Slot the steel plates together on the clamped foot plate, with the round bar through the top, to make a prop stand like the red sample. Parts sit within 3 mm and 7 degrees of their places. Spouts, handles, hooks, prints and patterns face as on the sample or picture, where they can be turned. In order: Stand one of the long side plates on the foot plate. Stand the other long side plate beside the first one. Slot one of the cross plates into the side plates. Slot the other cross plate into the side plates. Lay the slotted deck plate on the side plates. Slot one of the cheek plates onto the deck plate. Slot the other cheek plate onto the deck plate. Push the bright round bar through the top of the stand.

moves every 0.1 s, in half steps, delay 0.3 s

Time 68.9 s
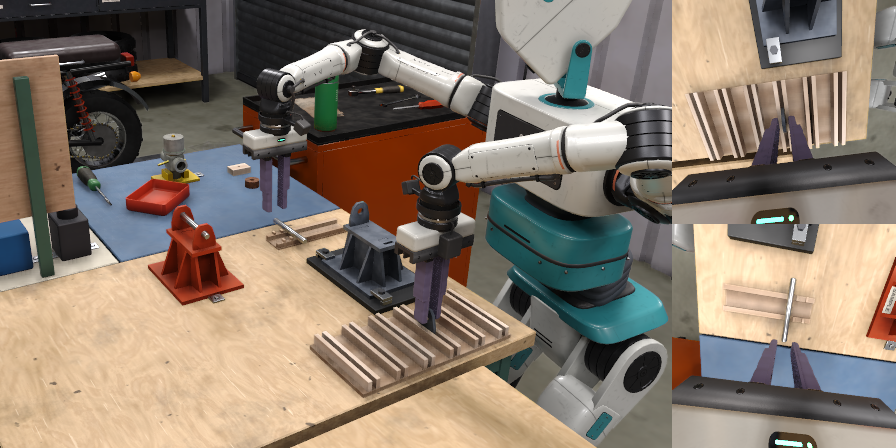C525 R474668623500600500418500443026e522595681 L544669520500600500582500557018e605576484

hold
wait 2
L500482500
L500466500500502500500
L500462500500514500500
L499468502500526500500
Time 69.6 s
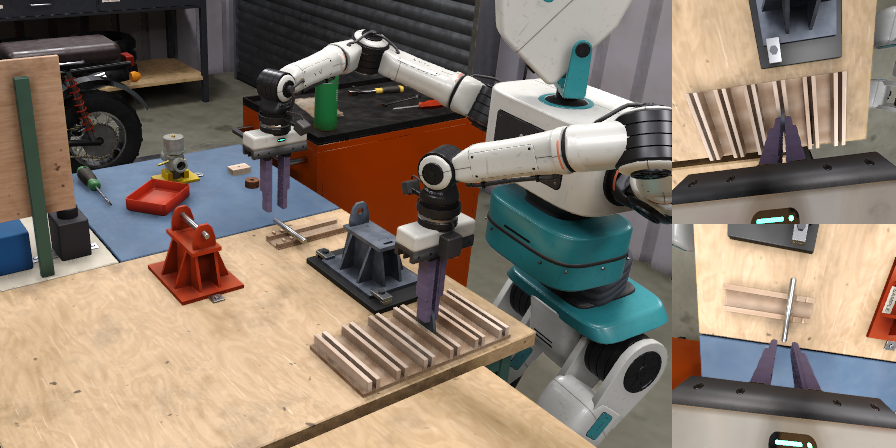C525 R474668623500600500418500443026e522595681 L544669520500600500582500557006e605577484

L497478505500532500500
L495486509500536500500
L494486517500538500500
L492484525500536500500
L489482530500536500500e482494518
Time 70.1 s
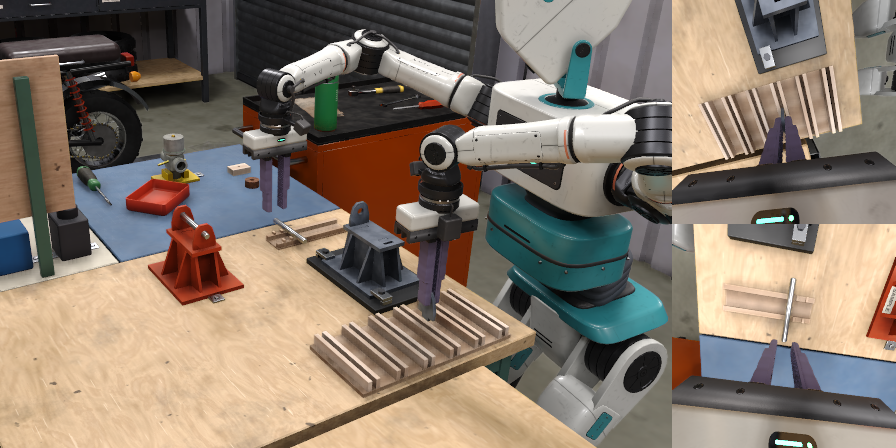C525 R474668623500600500418500443026e522595681 L544661521500600500591500542006e607575484

L487482538500538500500e480492521
L485478544500538500500e475494523
L484476550500536500500e471494526
L483476552500536500500e469494529
L482476554502534501500e470496532
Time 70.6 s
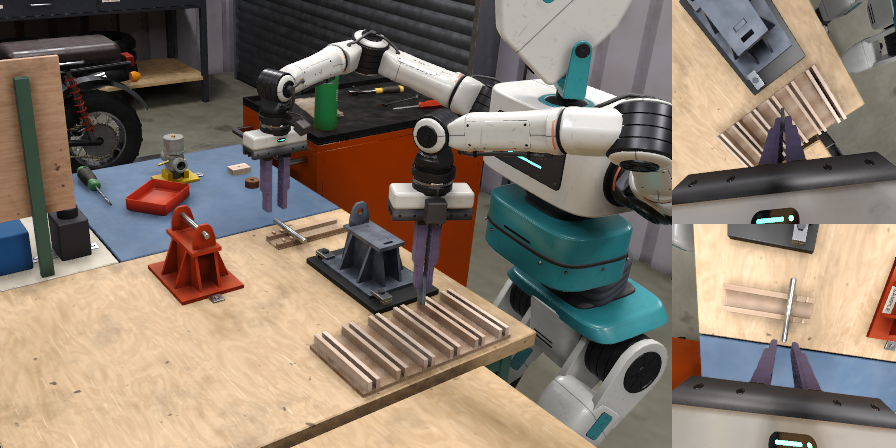C525 R474668623500600500418500443026e522595681 L542657528500600500600500507006e603575487

L483476552502534501500
L482476549500534500500
L481476551500536500500
L482478554500536500500
L484480550500536500500
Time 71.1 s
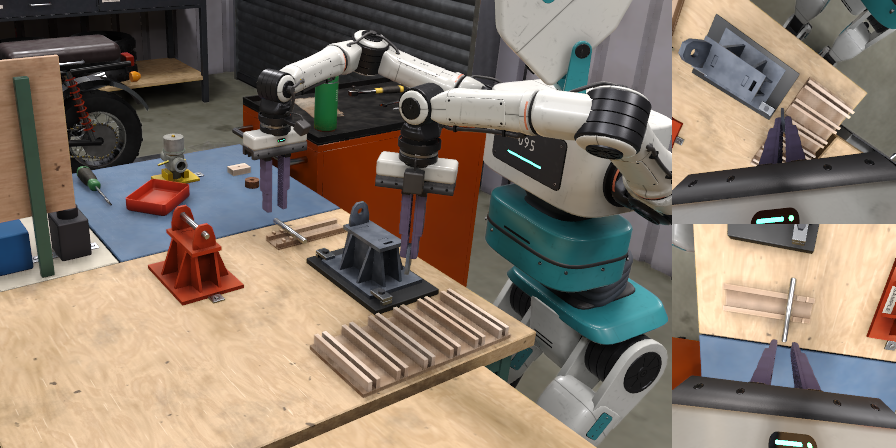C525 R474668623500600500418500443026e522595681 L537650542500600500596500473006e595573495

L485482544502536501500
L486486536502538501500
L490490529500538500500e484500523
L492494521500536500500
L495498515499534502500
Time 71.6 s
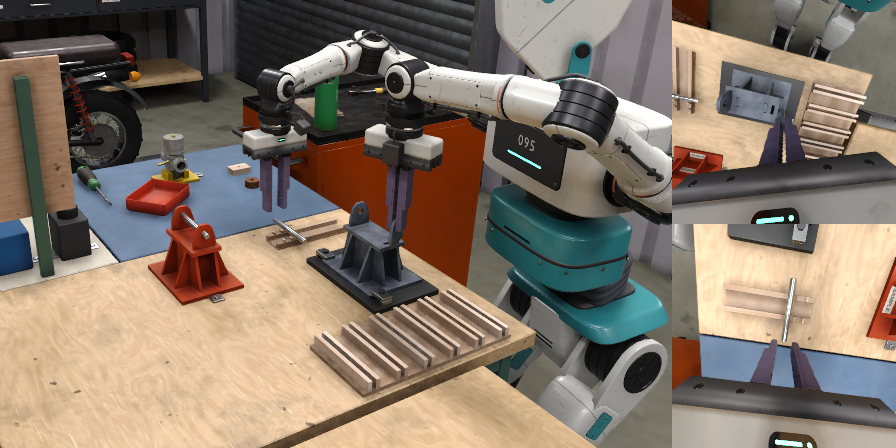C525 R474668623500600500418500443026e522595681 L532644556500600500581500441006e587574504

L497508510500526500500
L498514504500514500500
L500512500
L500504500
L500500500500500500500
